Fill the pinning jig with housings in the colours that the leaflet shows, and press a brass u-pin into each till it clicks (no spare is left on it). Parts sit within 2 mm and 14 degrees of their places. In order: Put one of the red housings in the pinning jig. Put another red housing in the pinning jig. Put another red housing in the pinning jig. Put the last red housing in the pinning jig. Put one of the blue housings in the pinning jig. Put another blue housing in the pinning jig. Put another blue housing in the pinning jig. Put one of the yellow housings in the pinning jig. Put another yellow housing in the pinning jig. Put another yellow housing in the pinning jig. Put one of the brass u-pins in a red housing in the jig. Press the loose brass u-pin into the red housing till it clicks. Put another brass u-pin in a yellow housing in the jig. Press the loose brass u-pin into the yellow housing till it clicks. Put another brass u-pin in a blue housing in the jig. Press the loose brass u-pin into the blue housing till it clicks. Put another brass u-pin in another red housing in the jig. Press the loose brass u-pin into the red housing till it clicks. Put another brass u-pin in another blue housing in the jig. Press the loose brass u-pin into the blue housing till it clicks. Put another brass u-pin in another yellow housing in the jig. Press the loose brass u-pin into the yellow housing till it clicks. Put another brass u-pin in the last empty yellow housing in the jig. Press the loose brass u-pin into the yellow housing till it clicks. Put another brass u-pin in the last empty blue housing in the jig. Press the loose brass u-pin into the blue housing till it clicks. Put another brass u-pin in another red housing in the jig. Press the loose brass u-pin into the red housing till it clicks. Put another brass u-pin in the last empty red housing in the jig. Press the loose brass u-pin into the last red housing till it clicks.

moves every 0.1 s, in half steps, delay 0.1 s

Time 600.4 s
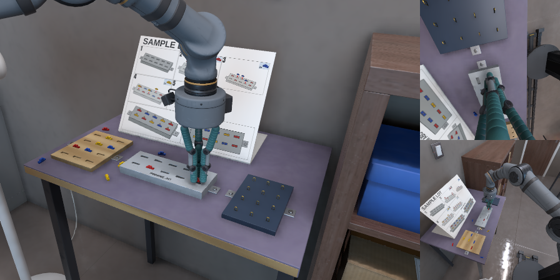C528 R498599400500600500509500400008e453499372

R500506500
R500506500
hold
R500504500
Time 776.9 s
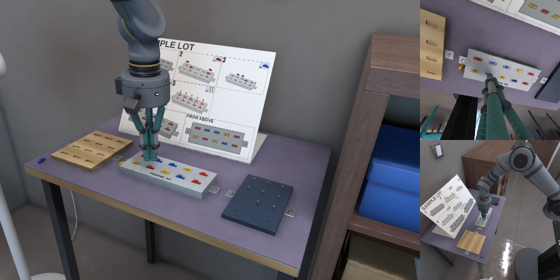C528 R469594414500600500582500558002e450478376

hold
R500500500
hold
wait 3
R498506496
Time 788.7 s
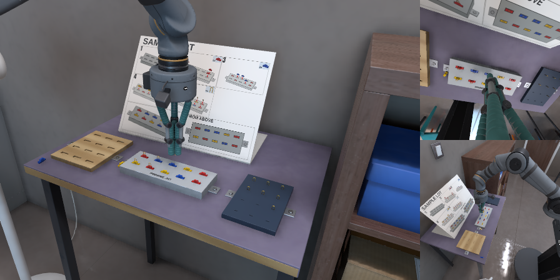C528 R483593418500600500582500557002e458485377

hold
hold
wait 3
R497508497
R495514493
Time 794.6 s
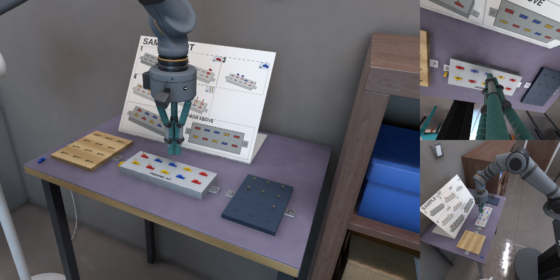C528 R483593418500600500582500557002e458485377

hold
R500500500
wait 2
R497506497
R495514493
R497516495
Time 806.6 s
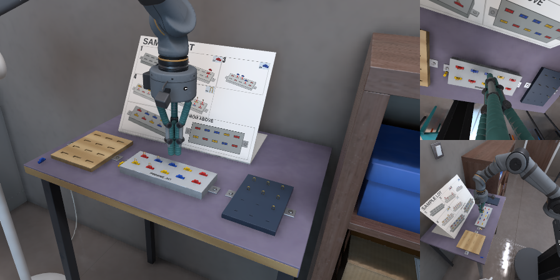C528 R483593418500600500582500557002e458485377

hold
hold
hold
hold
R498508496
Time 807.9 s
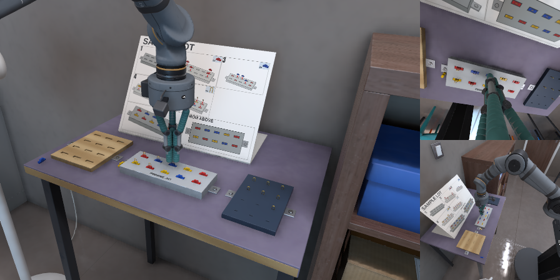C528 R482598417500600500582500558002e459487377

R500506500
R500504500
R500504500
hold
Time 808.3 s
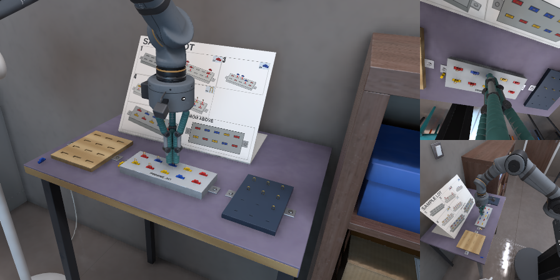C528 R482599417500600500582500558002e459487378

hold
R500500500
R500494500
R503492500
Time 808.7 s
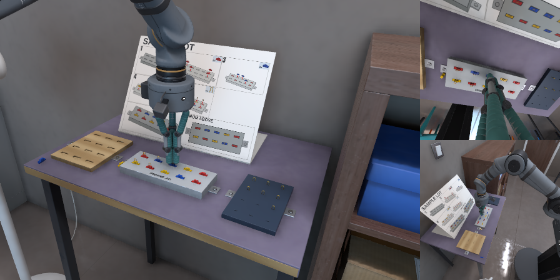C528 R482598417500600500582500558002e459487378

hold
hold
hold
R500504500
hold
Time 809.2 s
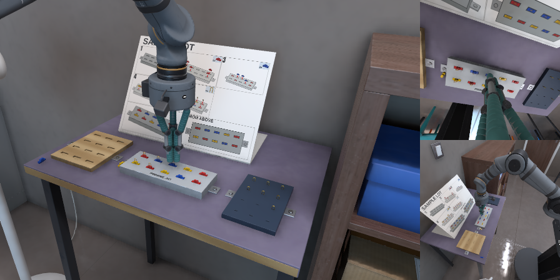C528 R482597417500600500582500558002e459486377

R500504500
R500504500
R500506500
hold
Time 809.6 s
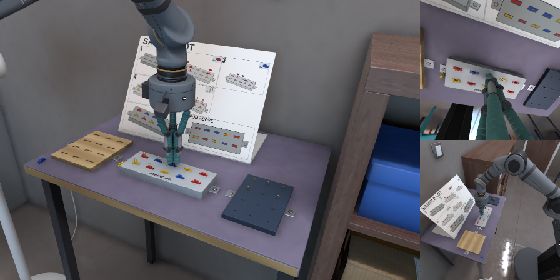C528 R482598417500600500582500558002e459487377

R500504500
hold
hold
hold
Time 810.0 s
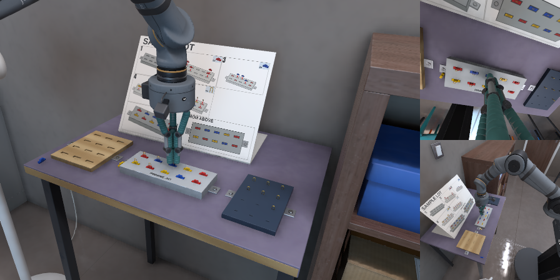C528 R482599416500600500582500558002e459487378

hold
R502500501
R502494501
R499492502
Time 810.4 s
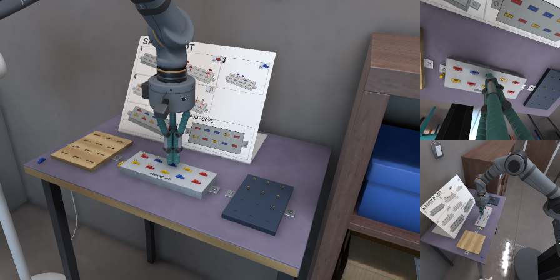C528 R482598416500600500582500558002e459487377

R499494502
hold
R499502502
R500504500
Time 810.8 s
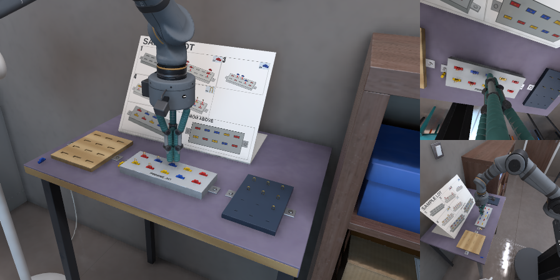C528 R482597417500600500582500558002e459487377

R500504500
R500504500
R500504500
R500504500
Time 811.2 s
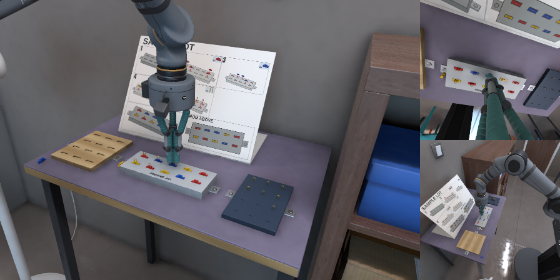C528 R482598417500600500582500558002e459487378

R500504500
R500504500
hold
hold
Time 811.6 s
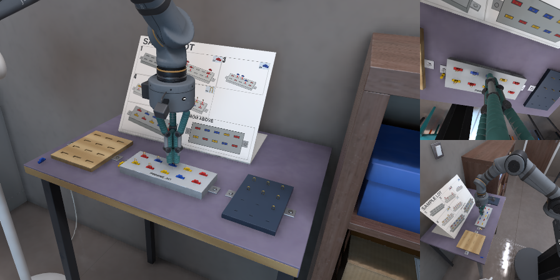C528 R482599417500600500582500558002e459487378

hold
hold
hold
R500496500
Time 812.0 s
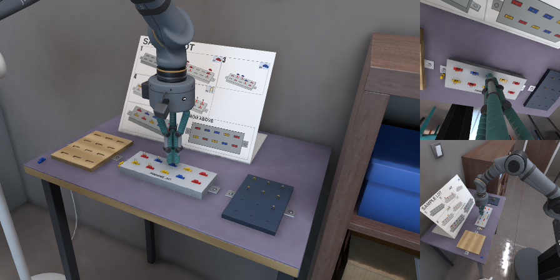C528 R482599417500600500582500558002e459487378

R500488500
R501480498
R505476494
R521482484
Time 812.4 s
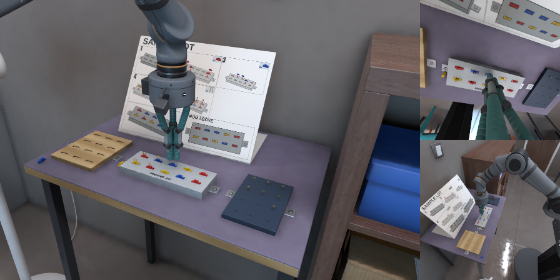C528 R482596417500600500582500558002e458486377

R540490471
R565496453
R584500437
R593500429
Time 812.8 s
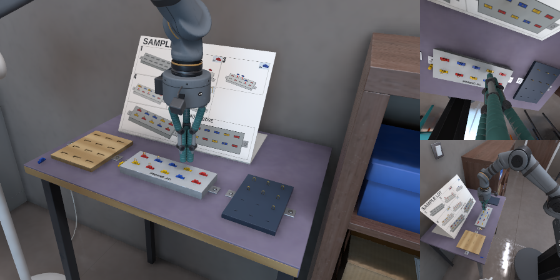C528 R493593409500600500582500558002e464484372

R596500429
R596500432
R593502432
R584500437
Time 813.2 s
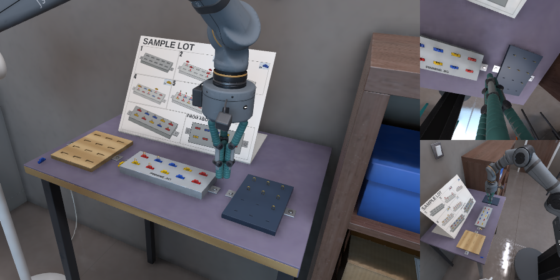C528 R514594394499600500582501558002e477486362

R572500445
R552502463
R536506475
R520516488
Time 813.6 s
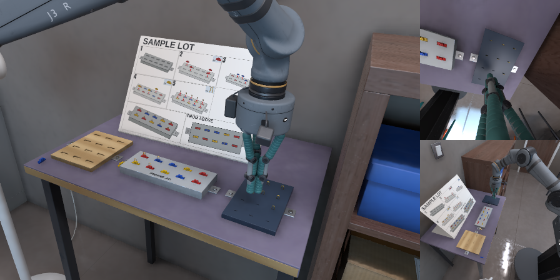C528 R528594383499600500582501558002e487490353

R508526494
R501526498
R500522500
R499516502
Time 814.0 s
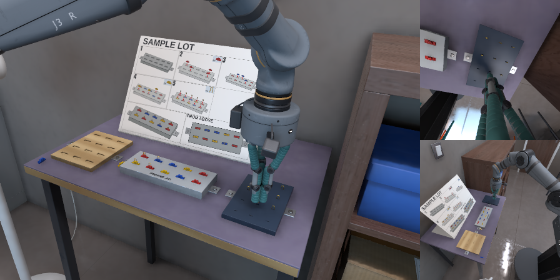C528 R529599382500600500582501558002e489494353

R502510501
R500508500
R500506500
R498504499
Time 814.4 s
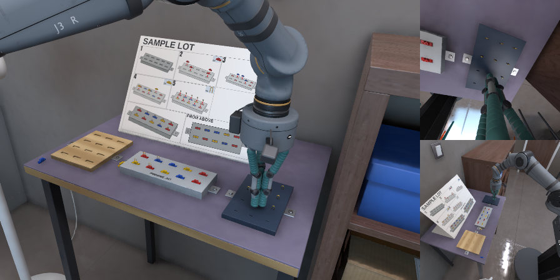C528 R530601382500600500582500558002e489495353

R500504500
hold
hold
R500502500500500500510
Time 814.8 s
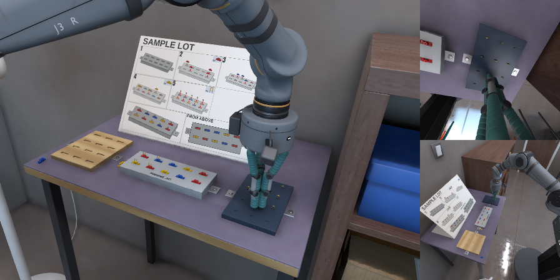C528 R529602382500600500582500558002e489495353

hold
hold
hold
hold
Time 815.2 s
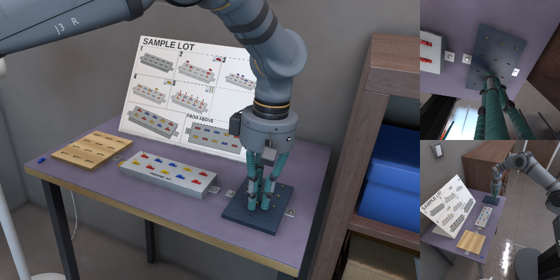C528 R529602382500600500582500558016e489496353

hold
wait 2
R500490500
R500480500500500500506
R498476499
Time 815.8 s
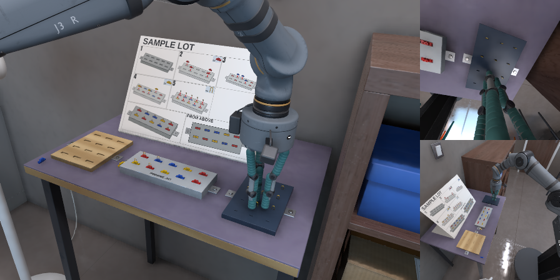C528 R530600382500600500582500558016e489495353

R497478497
R500484497
R500494497
hold
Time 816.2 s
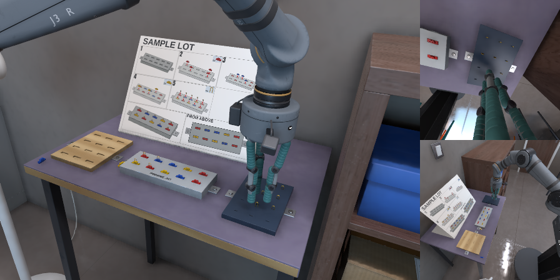C528 R529596382500600500582500558022e488492352

hold
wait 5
R499508502500518500490
R500516503500532500500
R502518504500528500500
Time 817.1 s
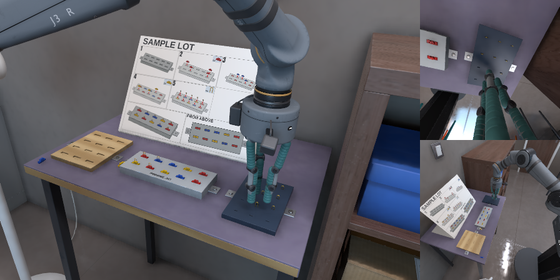C528 R529597382500600500585500553021e488492353

R502514501501520498500
R502510501501510498500
R500506500
R500506500500500500500
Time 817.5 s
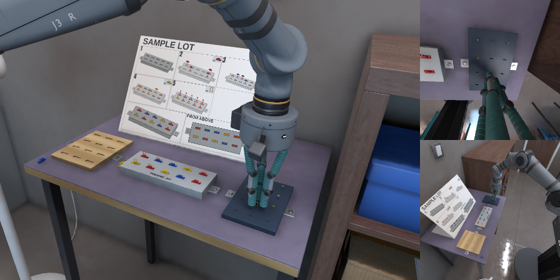C528 R529600382500600500592500539012e489494353

R500506500
R500504500
R500504500
hold
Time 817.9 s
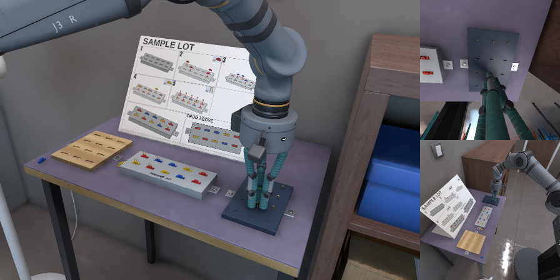C528 R529601382500600500592500539012e489495354

hold
hold
R500500500500500500488
hold
hold
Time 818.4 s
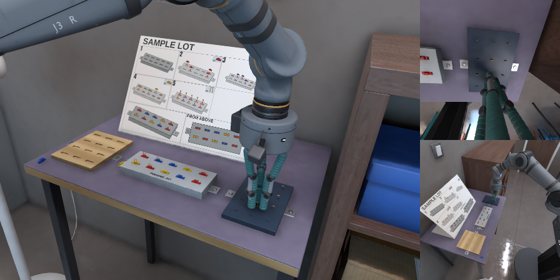C528 R529602382500600500592500539010e489495354

hold
hold
hold
hold
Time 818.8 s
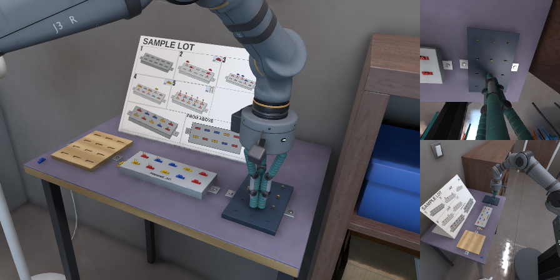C528 R529602382500600500592500539003e489495354

hold
hold
hold
R500492500
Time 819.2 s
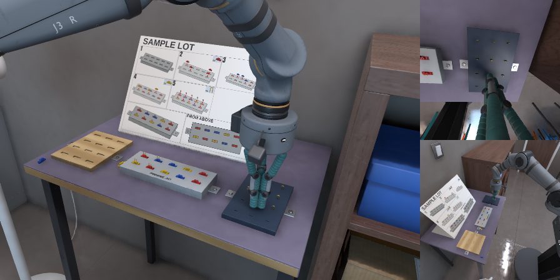C528 R529602382500600500592500539002e489495354

R500482500
R499472502
R495466503
R483470512499498502500
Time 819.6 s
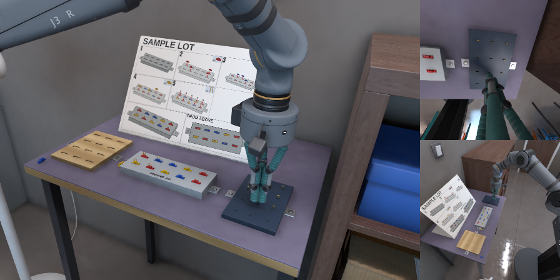C528 R529596382500600500592500539002e488491353

R470480524499496502500
R446490543500492500500
R424496559500490500500
R411500569498488499500
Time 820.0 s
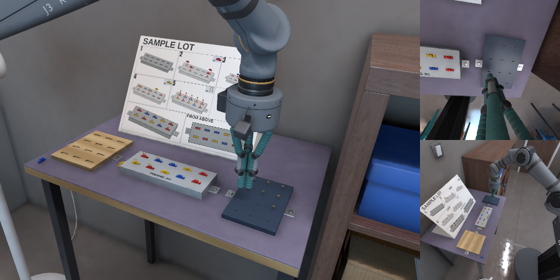C528 R520593389500600501590500543002e483488356

R407500574500488500500
R406500572500488500500
R408500569499488502500
R415500565499488502500
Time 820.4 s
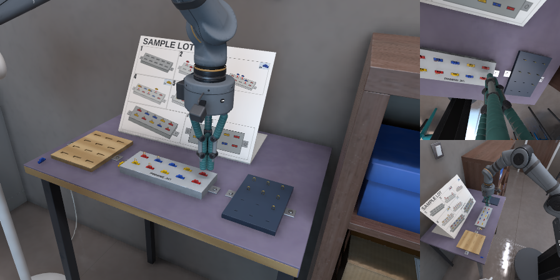C528 R497593407500600500585500552002e468485369

R426500558502490501500
R442500545502492501500
R460500532
R476500519502498501500
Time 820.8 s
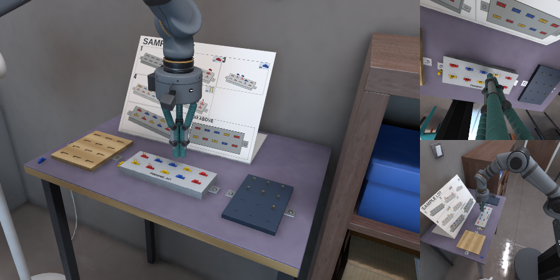C528 R485593416500600500582500557002e460485375

R490500509
R497500503
hold
R500500500
hold
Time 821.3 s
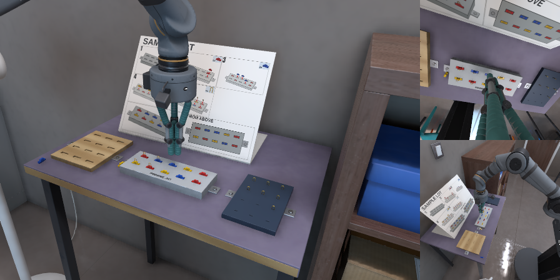C528 R483593418500600500582500557002e458485376

hold
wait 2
R498508496
R495514493
R495516493
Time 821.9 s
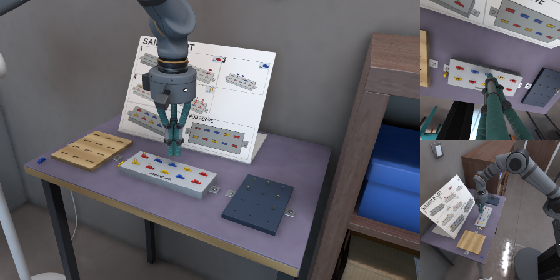C528 R482595417500600500582500557002e458485376

R498512496
R498510499
R498508499
R500508500
